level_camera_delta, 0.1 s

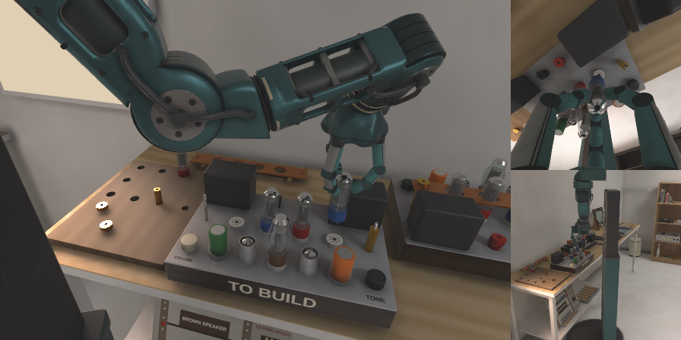R 158 296 444, 0 100 1, 24 1 -97, 22, tips 0 -18 152, 19 11 151, -17 10 152. Base. Camera 497, 1 52 85, 100 -2 0

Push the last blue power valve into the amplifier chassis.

R503524493499501500485t500519490i475486485m526486483 B500500500
